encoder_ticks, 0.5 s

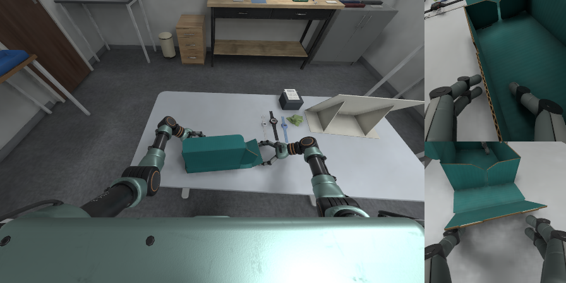R joints 13 26 62 77 -81 -16, 497 -278 22, 17 75 -64, 98 -15 9, 102, tips 0 -60 146, 12 59 146, -12 59 147. L joints 31 -2 48 43 -83 -27, 559 61 26, -3 -69 -73, -94 27 -22, 45, tips 0 32 145, 12 -31 147, -12 -30 147. Torso joints 743. Base. Head 0 57. Camera 119 -1 741, 54 0 -84, 0 -100 0
2196,2340,2749,2920,1122,1870,102,0,-60,146,12,59,146,-12,59,147,2402,2030,2596,2532,1104,1744,45,0,32,145,12,-31,147,-12,-30,147,743,0,0,2048,2047,2700

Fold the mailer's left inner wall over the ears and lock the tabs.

2165,2313,2839,2887,1127,1933,86,0,-49,147,12,50,147,-12,51,148,2400,2030,2582,2532,1125,1727,48,0,35,147,12,-30,147,-12,-30,147,742,0,0,2048,2047,2700
